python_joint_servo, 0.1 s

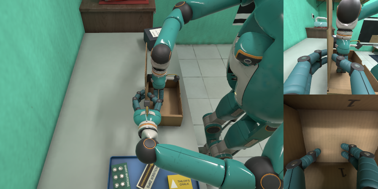R joints 71 22 -67 84 66 -89 -18, 436 10 820, 1 1 -100, -1 100 1, 52, tips 0 -35 146, 12 34 147, -12 35 147. L joints 38 39 -24 75 128 -73 4, 487 106 940, -1 -99 -14, -100 2 -1, 5, tips 0 10 144, 12 -12 146, -12 -12 146. Torso joints 487. Base. Camera 514 585 1500, -1 -65 -76, -100 2 0
right.servo_j([1.238, 0.385, -1.162, 1.468, 1.154, -1.560, -0.318])
right.gripper.move(0.052)
right.move_thumb(0.000, -0.035, 0.146)
right.move_index(0.012, 0.034, 0.147)
right.move_middle(-0.012, 0.035, 0.147)
left.servo_j([0.669, 0.687, -0.418, 1.303, 2.232, -1.267, 0.074])
left.gripper.move(0.005)
left.move_thumb(0.000, 0.010, 0.144)
left.move_index(0.012, -0.012, 0.146)
left.move_middle(-0.012, -0.012, 0.146)
torso.move(0.487)
base.move(0.000, 0.000, 0.000)

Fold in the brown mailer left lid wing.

right.servo_j([1.227, 0.383, -1.169, 1.463, 1.150, -1.554, -0.316])
right.gripper.move(0.073)
right.move_thumb(0.000, -0.046, 0.146)
right.move_index(0.012, 0.049, 0.147)
right.move_middle(-0.012, 0.043, 0.147)
left.servo_j([0.665, 0.694, -0.412, 1.299, 2.237, -1.277, 0.070])
left.gripper.move(0.009)
left.move_thumb(0.000, 0.013, 0.144)
left.move_index(0.012, -0.015, 0.146)
left.move_middle(-0.012, -0.015, 0.146)
